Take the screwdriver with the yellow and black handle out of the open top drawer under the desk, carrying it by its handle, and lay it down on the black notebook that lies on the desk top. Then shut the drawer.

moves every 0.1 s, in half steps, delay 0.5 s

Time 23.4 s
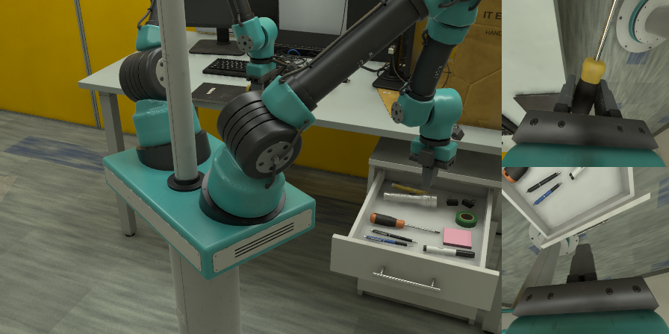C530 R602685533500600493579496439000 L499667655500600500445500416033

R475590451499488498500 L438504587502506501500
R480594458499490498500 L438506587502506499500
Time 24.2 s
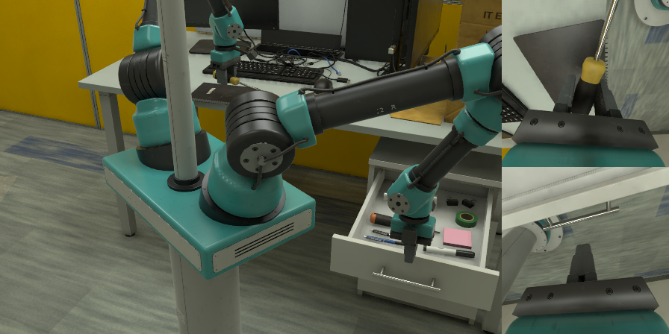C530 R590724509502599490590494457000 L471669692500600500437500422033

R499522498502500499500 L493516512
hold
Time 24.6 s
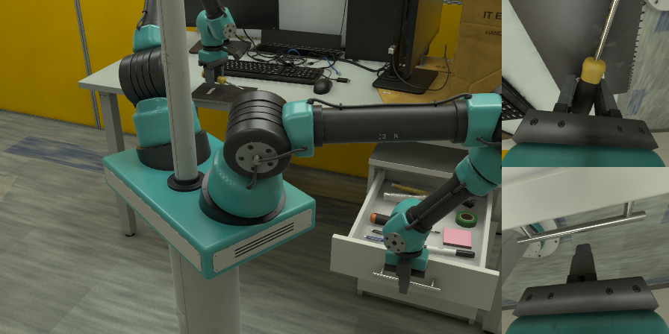C530 R588742506504600493591494459000 L461675705499600500435499424033

hold
L500502500
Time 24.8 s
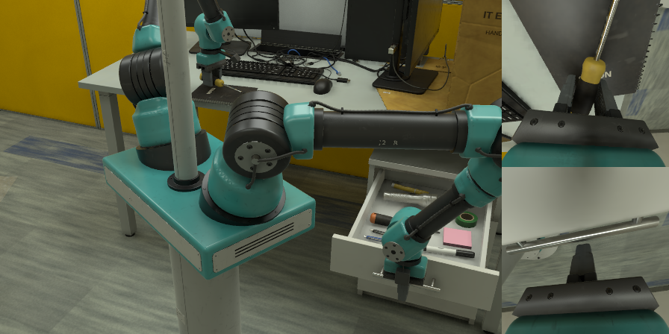C530 R588746506504600494591494459000 L460677707499600500435500424033

L500506500499500498500
L500508500
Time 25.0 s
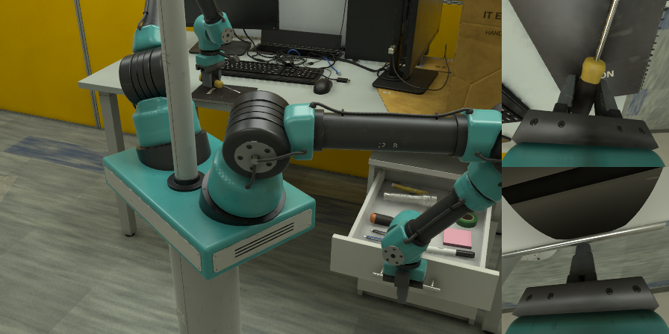C530 R588746506504600494591494459000 L460678707499600500435500424033

L500508500
L500506500
L500506500
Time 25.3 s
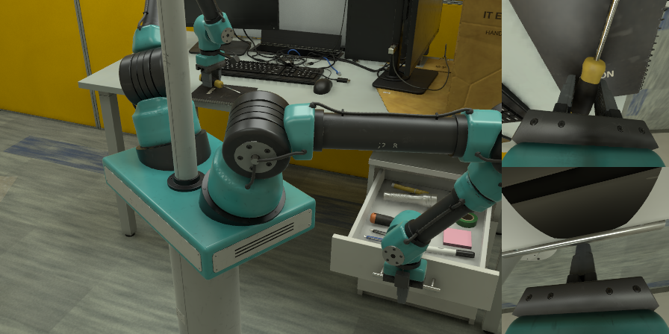C530 R588746506504600494591494459000 L460678707499600500435500424033

L502506499
L502506499
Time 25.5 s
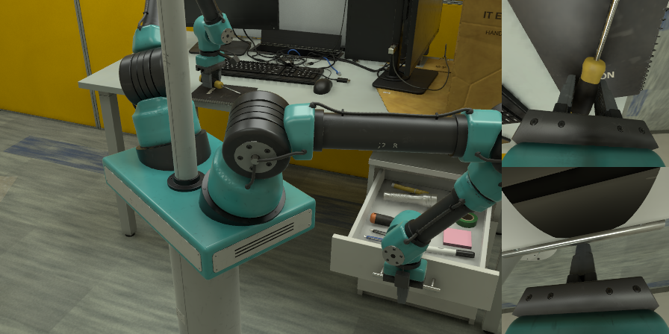C530 R588746506504600494591494459000 L459679707500600500435500424033

L500506500
L500508500
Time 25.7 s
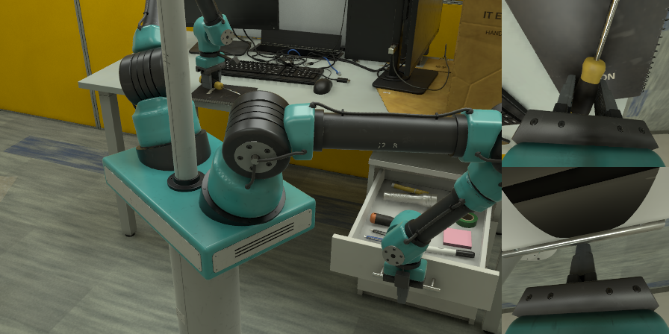C530 R588746506504600494591494459000 L459680707500600500435500424033

L500508500
L500500500
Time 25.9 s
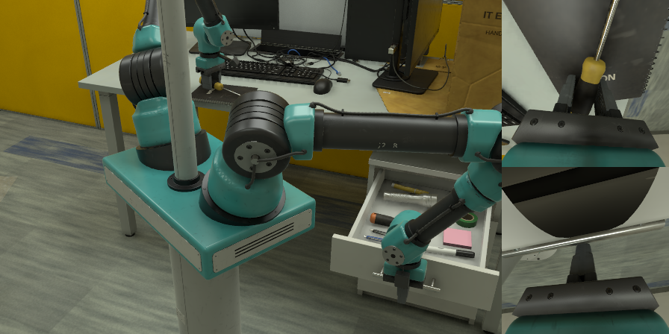C530 R588746506504600494591494459000 L460681707500600500435500424033

hold
hold
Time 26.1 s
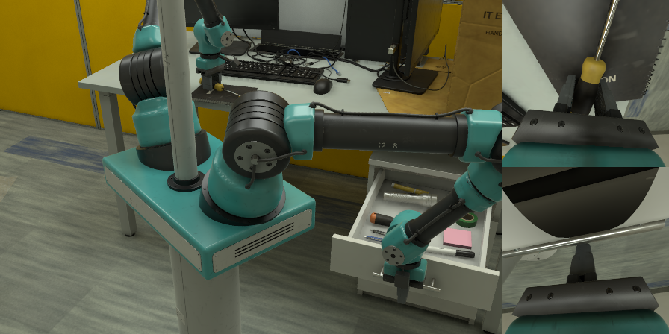C530 R588746506504600494591494459000 L460681707500600500435500424033

hold
hold
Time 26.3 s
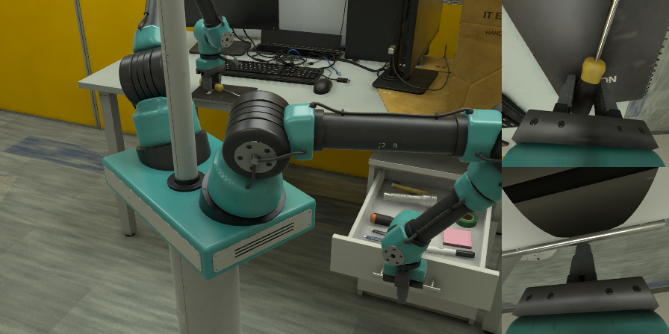C530 R588746506504600494591494459000 L460681707500600500435500424033

hold
L500500500500500500519
hold
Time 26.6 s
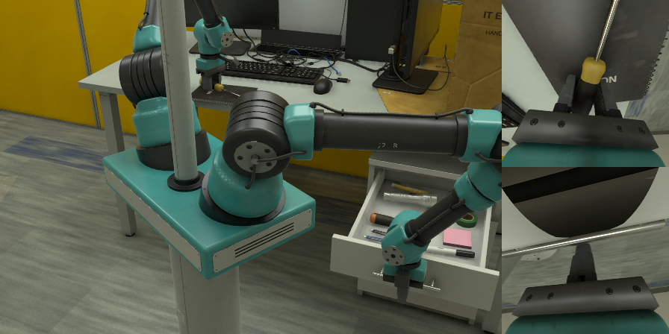C530 R588746506504600494591494459000 L460681707500600500435500424033

hold
hold
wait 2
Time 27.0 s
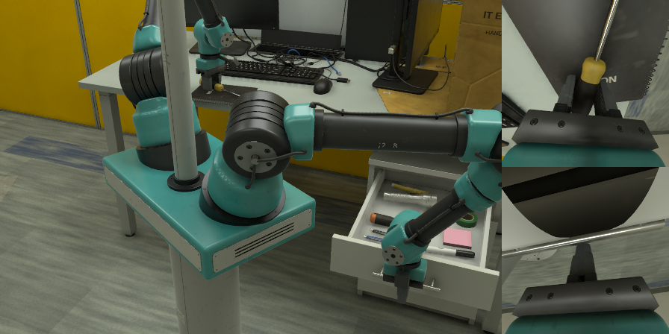C530 R588746506504600494591494459000 L460681707500600500435500424035

R501500502 L500496500
R502500506 L500488500
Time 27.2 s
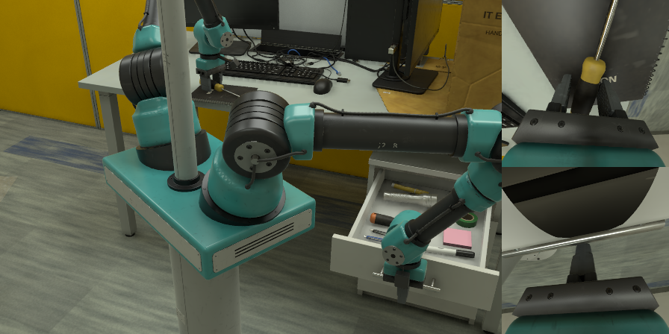C530 R588746506504600494591494459000 L460681707500600500435500424052

R505500509 L500476500
R508500516501500498500 L500458500
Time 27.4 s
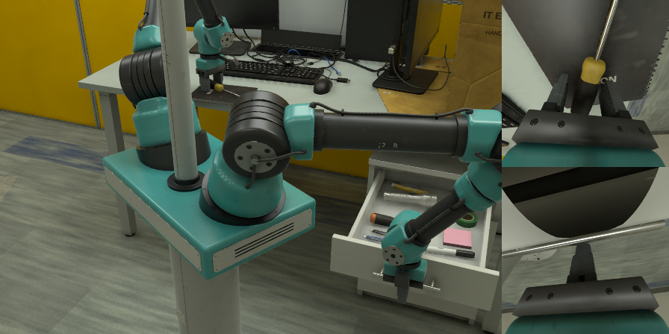C530 R588746506504600494591494459000 L460681707500600500435500424052

R513500526503500497500 L499442496500500500540
R516502535503500497500 L495428489500500500540
R520502544503500497500 L490426478500500500537
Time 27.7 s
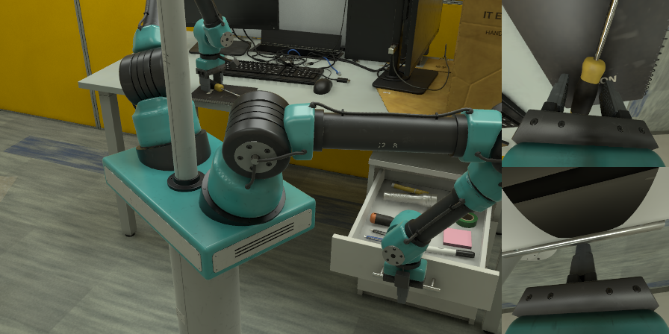C530 R588746506504600494591494459000 L460681707500600500435500424052

R525502553503500495500 L485430467
R529502563504500493500 L481440461
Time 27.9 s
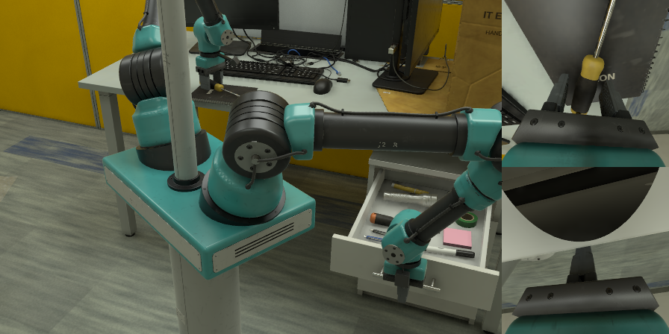C530 R589746507504600494591494459000 L460678707500600500435500424052

R533502570507500494500 L484454465
R538502579507500494500 L488464472
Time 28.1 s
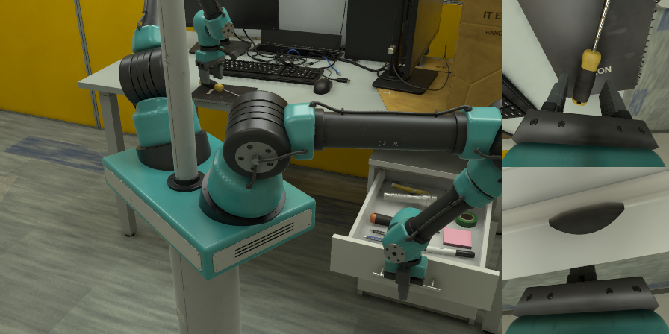C530 R590746510505600496591494459000 L459670706500600500435500424062

R541502584506500492500 L492478484
R543502590506500492500 L495488491
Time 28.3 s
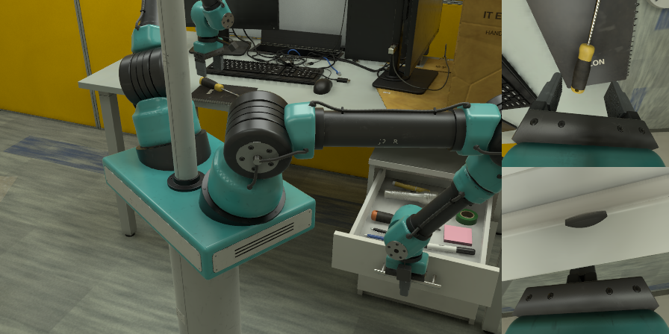C530 R592746515506600497591493459000 L458662703500600501435500424080

R543502592508500492500 L499494496
R543502592508500492500
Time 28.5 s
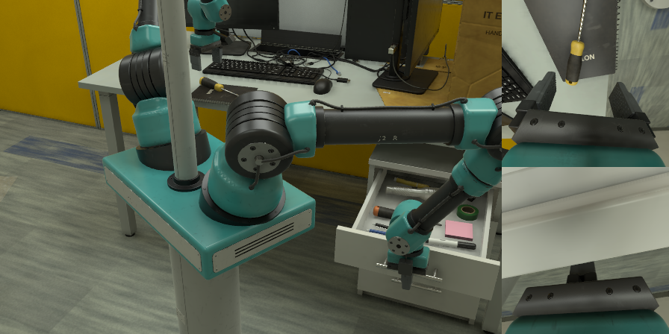C530 R595747522509600499591491459000 L456656699500600501435501424094

R544502594508498490500
R544502594508500490500 L500502500
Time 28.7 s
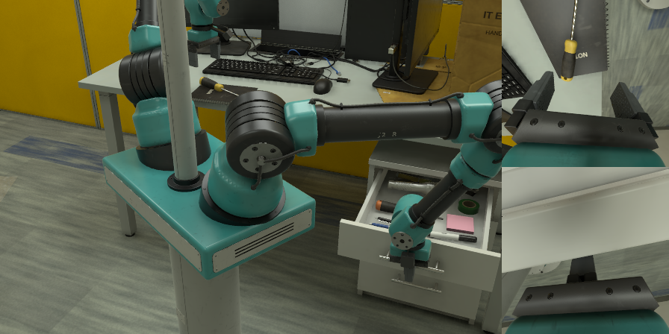C530 R599747531511599501591490459000 L455652696500600501435500424094

R543502590508500492500
R544502594508498492500
